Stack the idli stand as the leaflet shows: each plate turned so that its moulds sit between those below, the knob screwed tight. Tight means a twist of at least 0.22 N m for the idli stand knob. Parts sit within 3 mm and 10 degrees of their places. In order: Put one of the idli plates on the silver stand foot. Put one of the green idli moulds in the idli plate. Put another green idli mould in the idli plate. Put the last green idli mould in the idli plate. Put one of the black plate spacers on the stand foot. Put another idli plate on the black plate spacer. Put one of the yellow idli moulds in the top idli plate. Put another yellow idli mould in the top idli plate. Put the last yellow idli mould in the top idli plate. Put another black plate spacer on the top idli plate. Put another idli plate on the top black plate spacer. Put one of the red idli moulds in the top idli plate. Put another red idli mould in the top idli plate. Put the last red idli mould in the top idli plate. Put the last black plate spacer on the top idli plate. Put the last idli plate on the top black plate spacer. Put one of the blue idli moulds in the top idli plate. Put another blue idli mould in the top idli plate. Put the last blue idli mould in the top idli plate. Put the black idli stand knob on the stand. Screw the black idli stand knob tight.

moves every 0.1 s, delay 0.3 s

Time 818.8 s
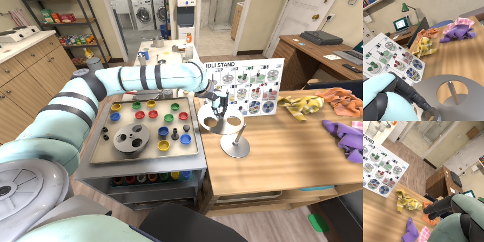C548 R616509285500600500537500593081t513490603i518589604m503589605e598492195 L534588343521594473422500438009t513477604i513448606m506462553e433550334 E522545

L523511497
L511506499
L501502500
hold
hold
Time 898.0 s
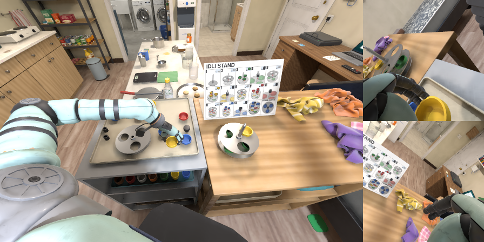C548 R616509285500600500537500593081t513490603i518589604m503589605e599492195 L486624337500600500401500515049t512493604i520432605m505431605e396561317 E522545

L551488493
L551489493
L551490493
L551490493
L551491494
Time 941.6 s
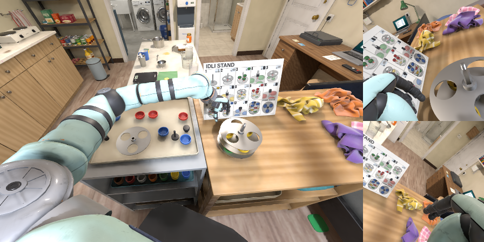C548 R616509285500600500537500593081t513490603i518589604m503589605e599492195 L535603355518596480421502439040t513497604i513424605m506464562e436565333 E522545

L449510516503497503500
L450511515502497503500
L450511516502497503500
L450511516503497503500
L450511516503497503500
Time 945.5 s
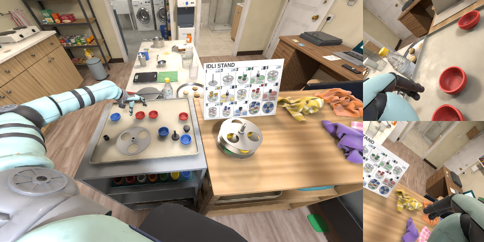C548 R616509285500600500537500593081t513490603i518589604m503589605e599492195 L433624390500600500436500423080t513511603i519411604m505414605e388560310 E522545

L500519498t500493500i500507499m500505500
L500513499t500494500i500498499
L500505499t500495500m500505500
L500500499t500494500i500499499m500505500
Lt500494500i500502499m500505500
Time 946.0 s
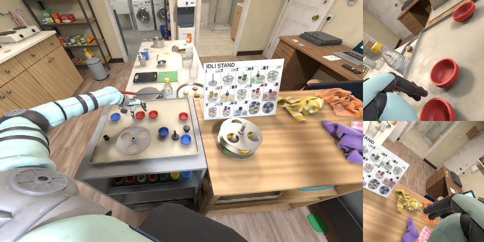C548 R616509285500600500537500593081t513490603i518589604m503589605e599492195 L433632390500600500436500423070t513503604i520422607m505419605e390565310 E522545

Lt500494500m500505500
Lt500495500i500503500m500505500
Lt500495500i500505500m500505500
Lt500495500m500505500
Lt499500500i500504500m500500499
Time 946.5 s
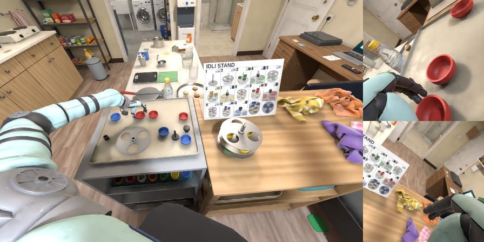C548 R616509285500600500537500593081t513490603i518589604m503589605e599492195 L433634390500600500436500423058t513495604i520422605m506425605e390566310 E522545

Li500504500
Lt500501500i500504500
Li500504500
Lt500497500i501500500m500501501
Lt500492500i500501500m500503500
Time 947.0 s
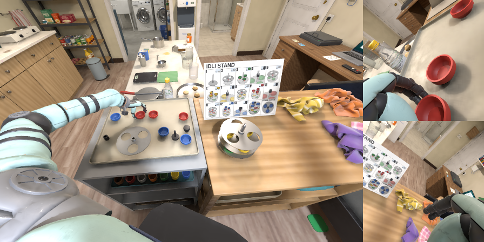C548 R616509285500600500537500593081t513490603i518589604m503589605e599492195 L433634390500600500436500423052t512493604i520428605m505428605e390566310 E522545

Lt500488500i500503500m500505500
Lt501488500i499505500
L501493498t501489499i499506500m500506499
L503481498
L511471496
L526468491
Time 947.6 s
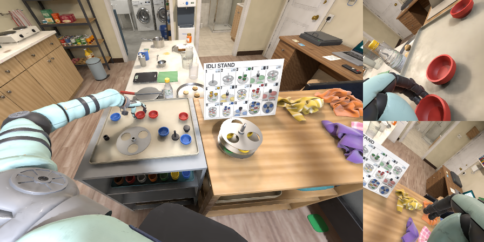C548 R616509285500600500537500593081t513490603i518589604m503589605e599492195 L433634390500600500436500423050t513491605i520428605m505428605e390566310 E522545

L538470488
L544475486
L547480485
L548483485
L548484485
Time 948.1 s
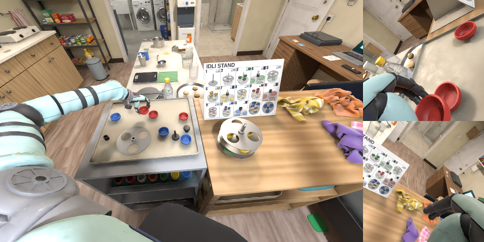C548 R616509285500600500537500593081t513490603i518589604m503589605e599492195 L443621387500600501437500423049t513491605i520429606m505429605e389559311 E522545

L549486485
L549487484
L549487484e525503518
L549488484
L549489485
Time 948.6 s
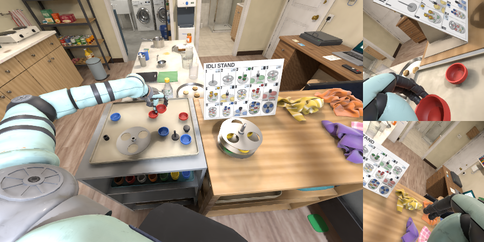C548 R616509285500600500537500593081t513490603i518589604m503589605e599492195 L470612379500600500437500423049t513491605i520429606m505429605e396559317 E522545

L549489485
L549490484
L549491484
L549492484
L549493484
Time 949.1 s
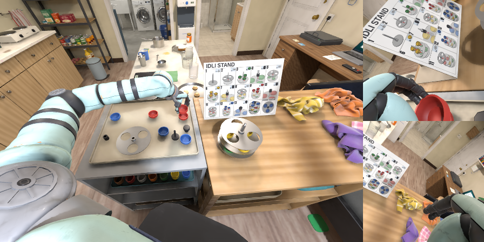C548 R616509285500600500537500593081t513490603i518589604m503589605e599492195 L497606371500600500437500423049t513491605i520429606m505429605e413561327 E522545

L549493485
L549494485
L549496484
L549498484
L548500485500500499500
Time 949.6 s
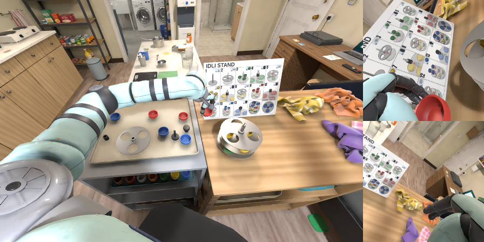C548 R616509285500600500537500593081t513490603i518589604m503589605e599492195 L525603363500600500437500423049t513491605i520429606m505429605e436562333 E522545

L542501486
L532502489
L521502493
L508501497t499489499
hold
